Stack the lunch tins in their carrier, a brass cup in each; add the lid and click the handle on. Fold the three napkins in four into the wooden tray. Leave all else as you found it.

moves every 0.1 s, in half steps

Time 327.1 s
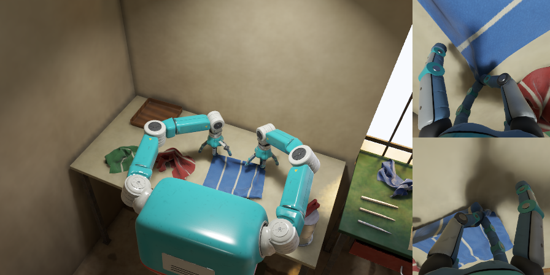C545 R568852560500600500508500400000t500494623i575500622m500506624r424500622e595774497 L513852579500600499487499401000t500507621i576500622m500496619r425500622e448791548

R510526527 L510526527
R508518520 L506518520
R505510514 L503512513
R501504504
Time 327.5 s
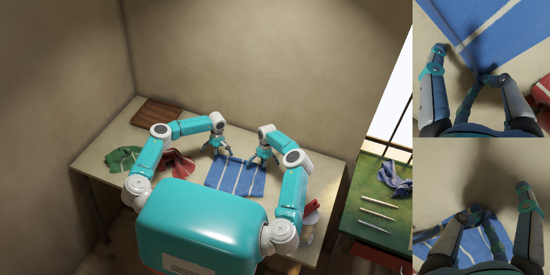C545 R570857565500600500508500400000t500494623i575500622m500506624r424500622e591780499 L514857584500600499487499401000t500507621i576500622m500496619r425500622e453794547

hold
L500496498
R500496500
hold
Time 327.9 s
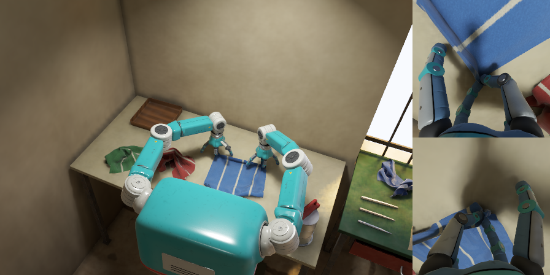C545 R570857565500600500508500400000t500494623i575500622m500506624r424500622e590781499 L514857585500600499487500401000t500507621i576500622m500496619r425500622e453794547

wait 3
Rt500520486i501500499m500470475r499500499 Lt500485490i501500500m500520485r499500500
Rt500506494i508500496m500486488r492500496 L500498500t500497496i508500496m500506494r492500496
Rt500487499i514500492m500511497r485500491 Lt500514501i512500493m500486502r486500492
R500498500t500477501i516500490m500523500r485500490 Lt500522503i517500489m500475504r481500487
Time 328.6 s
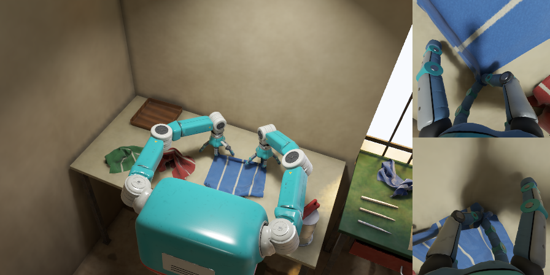C545 R570857565500600500508500400006t500489621i584500617m500508620r415500617e590781499 L515857585500600499487500401008t500513620i584500618m500491619r415500617e453794547

Rt500475502m500527501r487500491 Lt500523503i514500490m500473505
Rt500485501i508500494m500519502r492500494 Lt500512502m500483503
Rt500496500i505500496m500508500r495500496 Li504500496
Ri504500497 Lm500498500
Ri503500498r498500498 Li503500497
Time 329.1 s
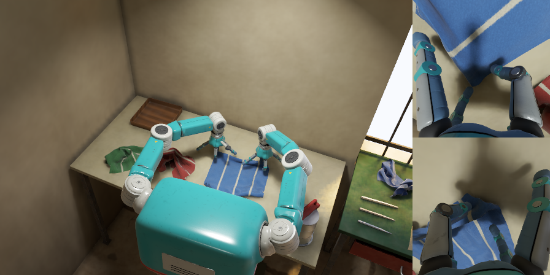C545 R570857566500600500508500400047t500470623i595500609m500530623r406500611e590781499 L515857585500600499487500401047t500530624i593500611m500470623r404500609e453794547

Rr497500497 L500498500i502500498
R500498500 Li502500498
L500498500
R500500500 L500498502i502500498
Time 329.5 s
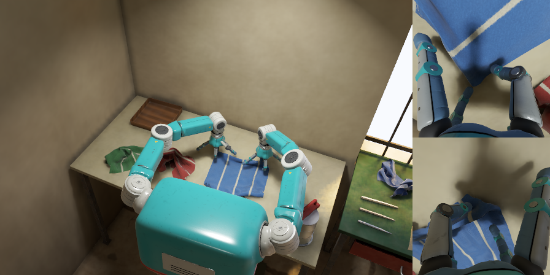C545 R570857566500600500508500400046t500470623i597500608m500530623r406500611e590781499 L515858585500600499487500401047t500530624i592500612m500470623r404500608e454794547

R500500502 L500500502i502500498
Li504500496
R500498500 L500500500
R502498500
